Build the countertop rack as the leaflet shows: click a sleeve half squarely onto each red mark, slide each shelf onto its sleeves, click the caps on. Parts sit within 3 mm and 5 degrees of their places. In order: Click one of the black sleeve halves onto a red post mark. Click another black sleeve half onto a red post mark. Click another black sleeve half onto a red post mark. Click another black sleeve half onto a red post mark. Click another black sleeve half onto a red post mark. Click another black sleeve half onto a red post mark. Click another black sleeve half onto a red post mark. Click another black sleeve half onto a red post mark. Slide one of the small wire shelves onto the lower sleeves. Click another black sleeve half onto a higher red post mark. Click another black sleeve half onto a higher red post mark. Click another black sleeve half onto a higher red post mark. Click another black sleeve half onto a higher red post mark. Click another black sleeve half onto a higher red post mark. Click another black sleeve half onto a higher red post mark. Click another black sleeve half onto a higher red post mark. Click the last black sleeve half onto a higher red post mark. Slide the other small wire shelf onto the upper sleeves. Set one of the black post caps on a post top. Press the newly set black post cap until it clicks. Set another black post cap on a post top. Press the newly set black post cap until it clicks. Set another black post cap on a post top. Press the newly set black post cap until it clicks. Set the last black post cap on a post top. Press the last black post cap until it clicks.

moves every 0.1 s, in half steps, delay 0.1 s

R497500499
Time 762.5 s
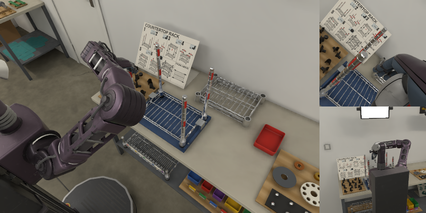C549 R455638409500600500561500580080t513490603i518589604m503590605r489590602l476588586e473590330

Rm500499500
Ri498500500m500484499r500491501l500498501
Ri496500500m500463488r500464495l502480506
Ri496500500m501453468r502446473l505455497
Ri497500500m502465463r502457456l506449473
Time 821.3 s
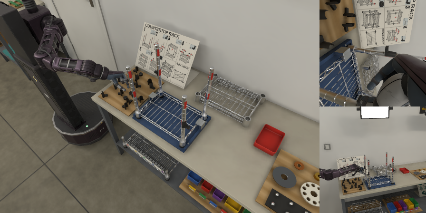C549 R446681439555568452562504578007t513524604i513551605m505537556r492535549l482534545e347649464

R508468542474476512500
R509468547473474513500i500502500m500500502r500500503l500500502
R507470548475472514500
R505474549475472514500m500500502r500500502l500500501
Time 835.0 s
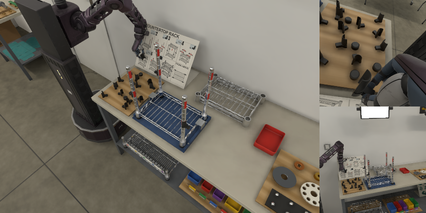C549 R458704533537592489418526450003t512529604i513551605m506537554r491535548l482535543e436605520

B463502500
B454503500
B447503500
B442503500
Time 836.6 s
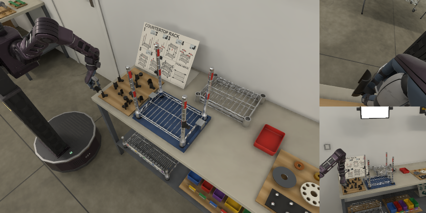C549 R396704460537592489418527450003t512529604i513551605m506537554r491535548l482535543e375605449

B480501500
B489500500
B495499500
B496494500
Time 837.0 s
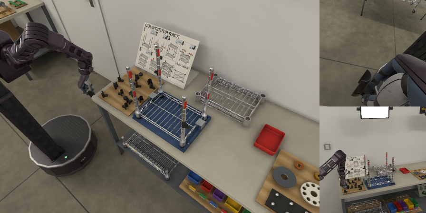C549 R390704453537592489418527450003t513529604i513551605m506537554r491536548l482535543e368605442

B491487500
B485479500
B480472500
B476465500
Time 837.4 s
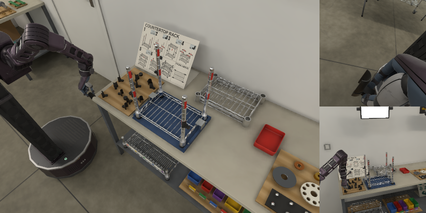C549 R392704448537592489418526449003t513529604i513551605m506537554r491536548l482535543e370606436

B471460500
B468456500
B465450500
B463447500
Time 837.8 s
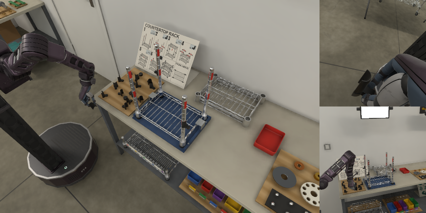C549 R398704429537592489418527450003t513529604i513551605m506537554r491536548l482535543e376605416

B460445500
B458442500
B458441500
B459441500
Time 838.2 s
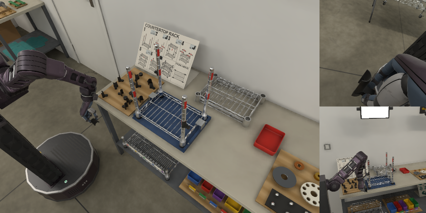C549 R407704401537592489418527449003t513529604i513551605m506537554r491536548l482535543e385605389

B458441500
B460444500
B462447500
B465450500
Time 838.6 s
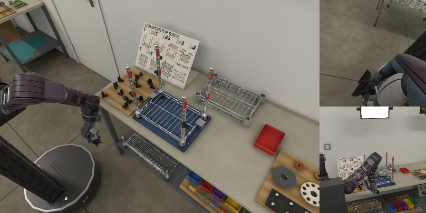C549 R416704372537592489418527450003t513529604i513551605m506537554r491536548l482535543e394605360

B467453500
B471459499
B474465500
B479471500
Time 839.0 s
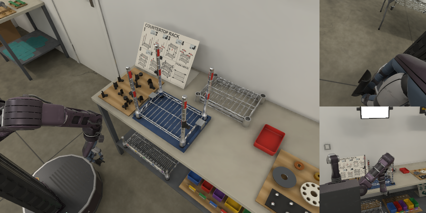C549 R423704349537592489418527450003t513529604i513551605m506537554r491536548l482535543e401605337

B484477500
B489484500
B494491500
hold
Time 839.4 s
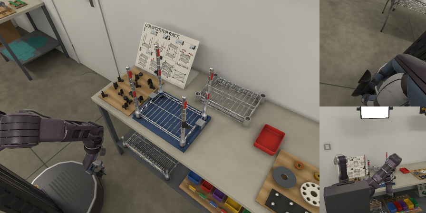C549 R427704336537592489418527450003t513529604i513551605m506537554r491536548l482535543e405605324

hold
hold
hold
hold
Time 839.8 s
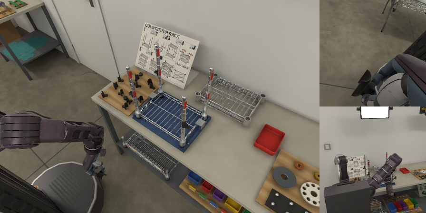C549 R427703337537592489418527450003t513529604i513551605m506537554r491536548l482535543e405605324

hold
hold
R506498506502510499500
R514496510504520495500
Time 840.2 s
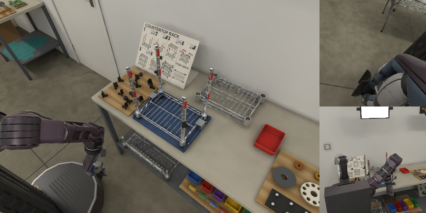C549 R427704336537592489418527450003t513529604i513551605m506537554r491536548l482535543e405605324

R520494516506530494500
R522492519507536493500
R523490521507538493500
R523490521506538494500e507508503
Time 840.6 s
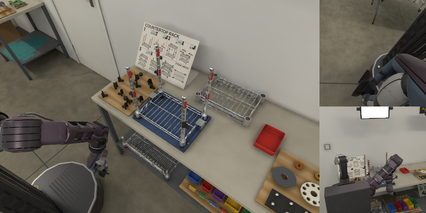C549 R431703339537592485411531467003t513529604i513551605m506537554r491536548l482535543e406607323

R524492523506540494500e509508506
R522492524506540494500e508508505
R521490525507538496500e508510502
R522490526507538496500e508510502
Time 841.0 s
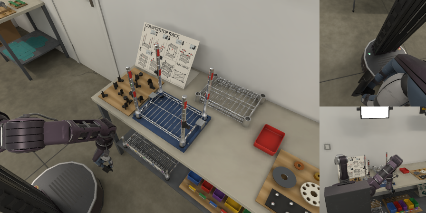C549 R436701343536591479407536493003t513529604i513551605m506537554r491536548l482535543e407608324

R522490526507538496500e509510503
R521490529505540497500e509510506
R521490529505540497500e509510506
R520490530505540497500e509510506
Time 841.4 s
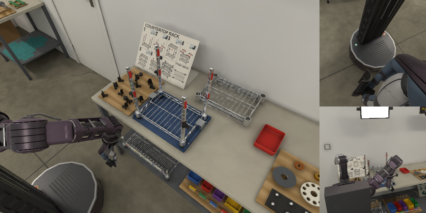C549 R440699348532591473409538520003t513529604i513551605m506537554r491536548l482535543e409610325

R520488530508538497500e507508507
R521488532508540497500
R522488534506540498500e510516501
R522488534506538498500e512522492
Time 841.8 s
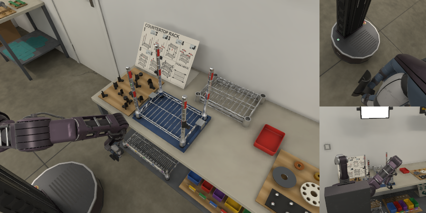C549 R444697354525592469419537546003t513529604i513551605m506537554r491536548l482535543e410611326

R522490534506538498500e511526491
R522490534508540497500e510524493
R523488535509540499500e509520499
R523486535509538499500e510518501
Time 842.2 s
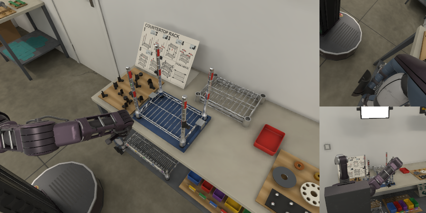C549 R449695360517593467435536567003t513529604i513551605m506537554r491536548l482535543e412616326

R522488538507538500500e511520502
R523488540507540500500e512522500
R522488541507540500500e511522502
R522488541510540501500e509518503
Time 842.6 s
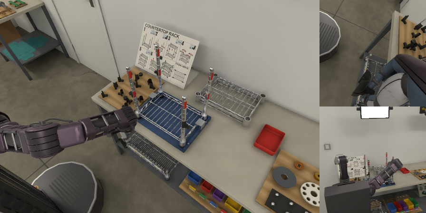C549 R453693368508595469456531584003t513529604i513551605m506537554r491536548l482535543e414619326

R521488544510538501500e509518506
R519488545510538501500e510516508
R519488545508538502500e510518508
R520486549510540501500e509514511
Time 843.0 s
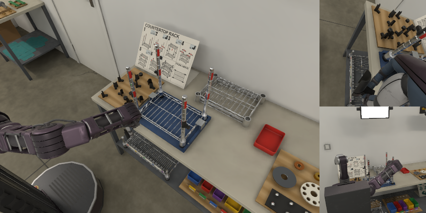C549 R458690377498597474483525595003t513529604i513551605m506537554r491536548l482535543e416623328

R519486552510540501500e509510513
R516486554511538502500e507508515
R514486555511538502500e506504517
R514486558513538501500
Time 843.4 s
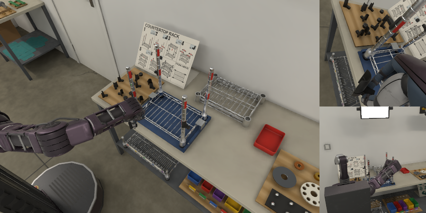C549 R461688387491598481506519598003t513529604i513551605m506537554r491536548l482535543e418624330

R513484561513538501500
R512484563513538501500e505498526
R511484564514538503500
R511482564514538503500
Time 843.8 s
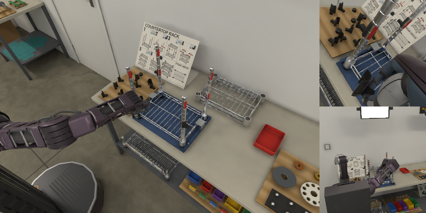C549 R464685399486599492532512594003t513529604i513551605m506537554r491536548l482535543e418623336

R509480566516536502500
R506480565516534502500e502492532
R505482556516530502500e502496525
R506486542511524502500
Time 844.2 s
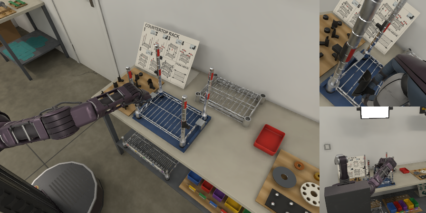C549 R467682414483598508556503583003t513529604i513551605m506537554r491536548l482535543e419621344

R501490523
R498496508503504501500
hold
hold
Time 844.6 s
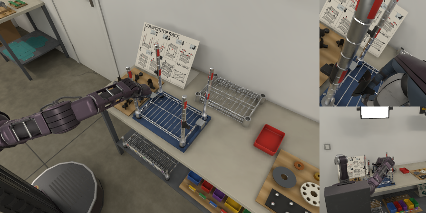C549 R467680419483598513563501578003t513529604i513551605m506537554r491536548l482535543e418620346

hold
hold
R496498500
hold
hold
R497498499
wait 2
R489510509502504499500
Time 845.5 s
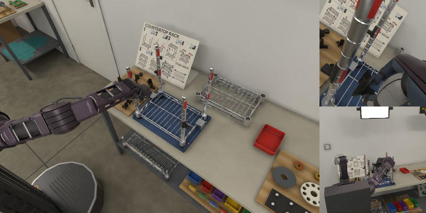C549 R467680419483598513562500578003t513529604i513551605m506537554r491536548l482535543e419620346

R483520518504508500500
R477520524
R476512522503504501500
R476504518
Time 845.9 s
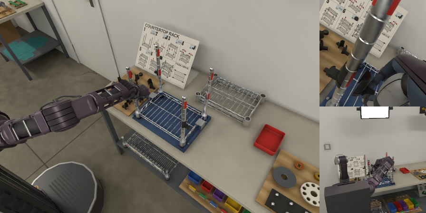C549 R465684422484597516565499576003t513529604i513551605m506537554r491536548l482535543e418619347

R480500513
R482498512
R483498511e499498503
R485498510498500501500t502507498i501491497e499498503
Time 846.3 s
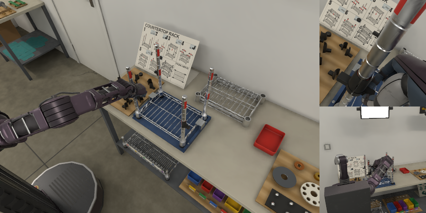C549 R461684425484597516566499575003t512529604i513551605m506537554r491536548l482535543e417617349

R485496510e500498504
R482496512e497494507
R482496512e497496507
R482496512e497494507
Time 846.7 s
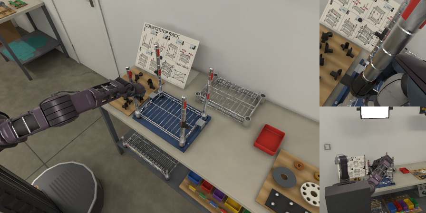C549 R460684426483597515566499575003t511529604i513551605m506537554r491536548l482535543e417616350

R480494513e497494507
R480494513t506506499e498496504
Re498500501
Rt503507498i501491497
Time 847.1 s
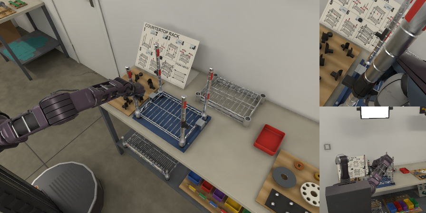C549 R459684426484597515567499575003t510529604i513552605m506537554r491536548l482535543e416615351

hold
hold
R489496505t504506499i501491498
R497496499t504505499i501492498
R502498496502498499500t504504499m500500501r500500501l500500501
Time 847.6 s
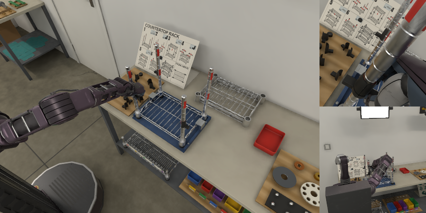C549 R459684426484597515567499575002t509530604i513553605m506537554r491536548l482535543e416615351

R507498493i501493498
R511498488t502504499i501494499m500500502r500499501
R515500486t501504499i501496499r500499501l501499501
R513500487m500500502r500499501
